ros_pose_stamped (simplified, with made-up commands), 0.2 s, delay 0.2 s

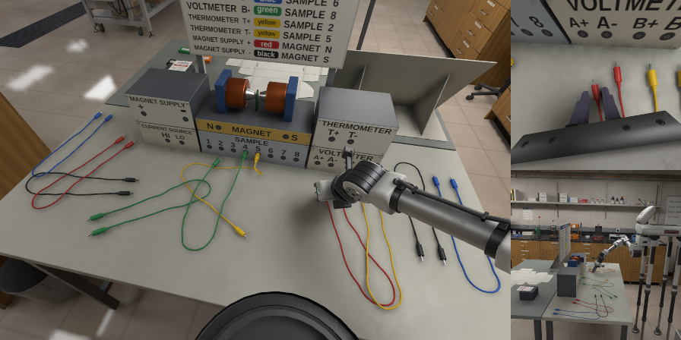R 692 -93 24, 48 15 -87, 31 -95 0, 22. Base. Head 12 49. Camera 247 16 595, 65 14 -75, 21 -98 0
pose: {position: {x: 0.6922, y: -0.0933, z: 0.0242}, orientation: {x: -0.954, y: -0.151, z: -0.256, w: 0.039}}
gripper: {position: 0.0225}
base: {forward: 0.0000, left: 0.0000, turn_left: 0.000}
head: {pan: 0.209, tilt: 0.849}

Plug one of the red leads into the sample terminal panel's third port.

pose: {position: {x: 0.6929, y: -0.0932, z: 0.0163}, orientation: {x: -0.954, y: -0.151, z: -0.257, w: 0.038}}
gripper: {position: 0.0005}
base: {forward: -0.0001, left: 0.0000, turn_left: 0.000}
head: {pan: 0.211, tilt: 0.847}
